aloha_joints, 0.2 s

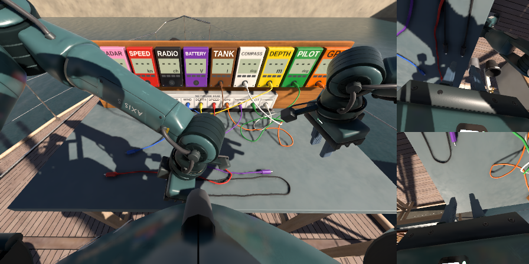R joints 128 64 -121 130 -86 100 -32, 344 -319 144, 2 -34 -94, 100 5 0, 31. L joints 111 9 -108 126 -74 87 19, 261 71 81, 2 37 -93, -100 2 -1, 31. Torso joints 361. Base. Head 0 46. Camera 110 0 440, 70 0 -72, 0 -100 0
[1.941, 0.152, -1.890, 2.193, -1.283, 1.518, 0.328, 0.28, 2.234, 1.110, -2.113, 2.268, -1.505, 1.739, -0.566, 0.28, 0.361, 0.000, 0.000, 0.000, 0.000, 0.801]

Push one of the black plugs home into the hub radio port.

[1.908, 0.062, -1.945, 2.110, -1.270, 1.554, 0.352, 0.28, 2.233, 1.113, -2.114, 2.266, -1.506, 1.739, -0.569, 0.28, 0.361, 0.000, 0.000, 0.000, -0.001, 0.801]
